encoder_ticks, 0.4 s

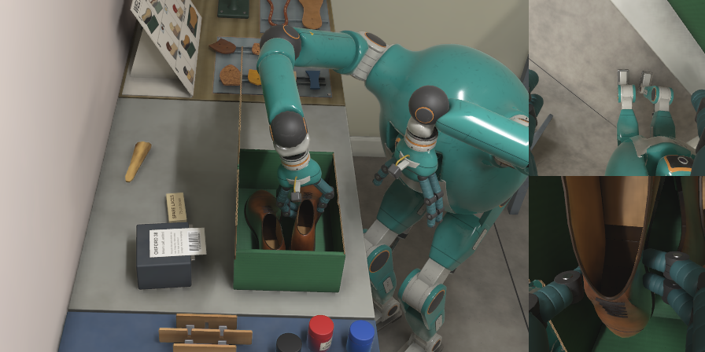R joints 145 40 -100 68 135 -89 100, 533 2 93, -23 12 -97, 67 -70 -24, 38, tips 0 -27 144, 12 28 146, -12 30 146. L joints 154 76 -88 107 -55 100 -24, 435 175 188, 0 0 -100, 0 -100 0, 126, tips 0 75 145, 12 -74 147, -12 -74 147. Torso joints 325. Base. Camera 1444 761 1231, -53 -52 -67, -73 68 5
3703,2503,912,2820,3582,1031,3180,38,0,-27,144,12,28,146,-12,30,146,3805,2911,1049,3266,1419,3191,1770,126,0,75,145,12,-74,147,-12,-74,147,325,0,0,2048

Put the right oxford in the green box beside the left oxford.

3667,2505,891,2864,3565,1095,3183,24,0,-5,136,12,8,139,-12,10,141,3804,2911,1048,3267,1418,3189,1771,126,0,75,145,12,-74,147,-12,-74,147,325,0,0,2048
